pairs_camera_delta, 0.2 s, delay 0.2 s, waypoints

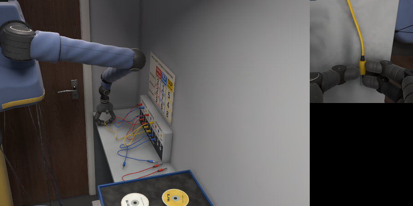R -347 144 2191, -7 86 50, -96 8 -28, 5, tips 0 -14 159, 15 15 161, -15 12 159. Base. Camera 1144, 6 -89 -45

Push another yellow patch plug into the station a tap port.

position x=+0 y=+1 z=+0 rotation rx=-0.1 ry=+0.7 rz=+0.3 grip=+11 thumb thumb_x=+0 thumb_y=-7 thumb_z=+0 index index_x=+0 index_y=+6 index_z=+0 middle middle_x=+0 middle_y=+7 middle_z=+0 | base forward=+0 left=+0 turn_left=-0.1
